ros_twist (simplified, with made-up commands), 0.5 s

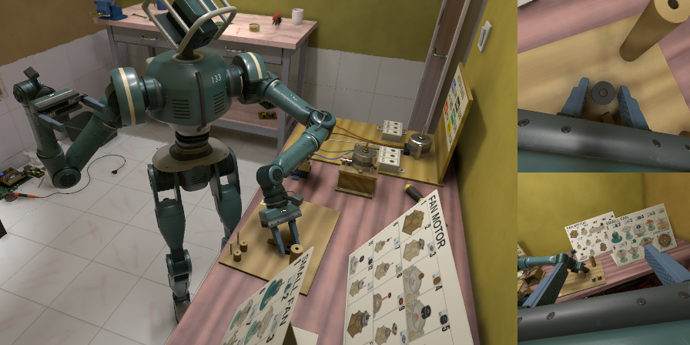R 282 -352 380, 85 53 -7, 53 -85 -2, 110. L 588 93 28, 57 4 -82, 8 -100 1, 42. Base. Camera 1212 -329 804, -73 37 -57, 44 90 3

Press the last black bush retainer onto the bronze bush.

right_twist: {linear: {x: 0.000, y: 0.000, z: 0.000}, angular: {x: 0.00, y: 0.00, z: 0.00}}
right_gripper: {position: 0.110}
left_twist: {linear: {x: 0.000, y: 0.000, z: 0.001}, angular: {x: 0.00, y: 0.00, z: 0.00}}
left_gripper: {position: 0.022}
cmd_vel: {linear: {x: 0.000, y: 0.000}, angular: {z: 0.000}}
